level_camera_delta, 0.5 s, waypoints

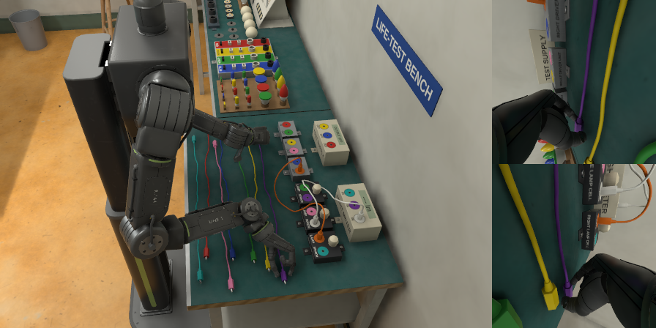R 105 1036 596, 5 66 -75, 99 6 13, 12, tips 13 21 104, 13 57 105, 5 36 62, -9 34 56, -18 33 50. L 47 1037 1149, -9 67 74, -100 -5 -8, 11, tips 13 -23 105, 13 -56 106, 5 -36 62, -8 -34 55, -18 -32 50. Base. Camera 1050, 0 71 70, 100 0 0

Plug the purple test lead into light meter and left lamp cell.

R499504500500500500491t500507500i501493500m500500500l501500499 L501505500500501501489t501487497i502513497m500500500r500500499l500500500
